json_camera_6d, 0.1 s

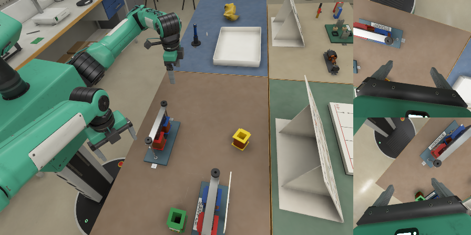R -188 94 651, 13 64 76, 77 -55 34, 105. L -6 -197 872, 12 64 76, 19 -77 61, 105. Base. Camera 1590, -13 -64 -76
{"right": {"position": [-0.188, 0.094, 0.651], "rotation": [-0.630, -0.539, 0.559, 0.766, -0.548, 0.335], "gripper": 0.105}, "left": {"position": [-0.006, -0.197, 0.872], "rotation": [-0.974, -0.071, 0.213, 0.190, -0.767, 0.613], "gripper": 0.105}, "base": [0.000, 0.000, 0.000]}

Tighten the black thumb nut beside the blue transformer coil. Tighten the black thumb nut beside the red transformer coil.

{"done": true}
